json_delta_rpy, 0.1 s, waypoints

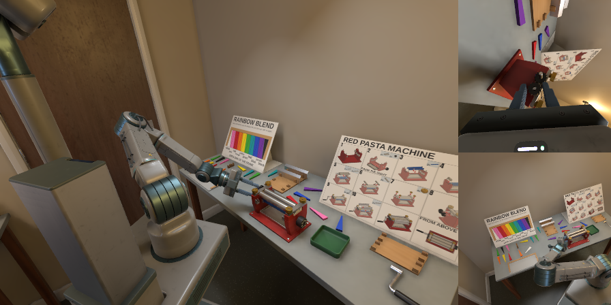R 395 -149 877, 16 -91 -38, 46 -27 85, 33. Base. Camera -308 -415 1371, 82 42 -38, 40 -91 -13

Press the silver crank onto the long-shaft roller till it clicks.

{"arm": {"position": {"x": -2.3, "y": 9.8, "z": 4.7}, "rotation": {"roll": 0.1, "pitch": -0.1, "yaw": 0.3}, "grip": 0.31}, "base": {"forward": 0.1, "left": 0.0, "turn_left": 0.0}}
